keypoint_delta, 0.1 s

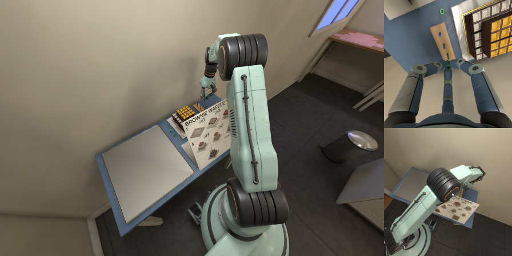R 84 545 657, -9 100 -2, -98 -8 20, 9, tips 0 -12 146, 11 6 146, -11 7 146. Base. Camera 700, 0 80 60, 100 0 0

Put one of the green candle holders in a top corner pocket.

R460499456490499501510501508t500504498i495497498m504498498 B500500500
